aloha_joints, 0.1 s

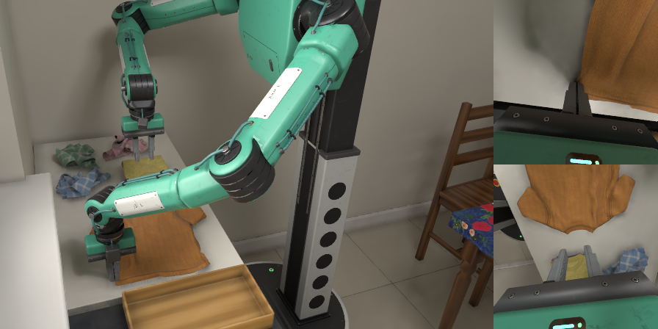R joints 70 30 -102 111 65 -77 -5, 451 -79 966, 0 0 -100, 100 1 0, 29. L joints 55 30 -93 71 66 -62 -42, 592 208 799, -1 0 -100, -100 0 1, 1. Torso joints 838. Base. Camera 679 1141 1633, -36 -80 -49, -92 38 7
[0.961, 0.527, -1.625, 1.241, 1.151, -1.080, -0.734, 0.01, 1.213, 0.530, -1.776, 1.939, 1.133, -1.337, -0.082, 0.27, 0.838, 0.000, 0.000, 0.000]

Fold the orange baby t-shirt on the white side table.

[0.961, 0.524, -1.625, 1.237, 1.153, -1.081, -0.736, 0.17, 1.214, 0.528, -1.776, 1.939, 1.132, -1.338, -0.081, 0.27, 0.838, 0.000, 0.000, 0.000]
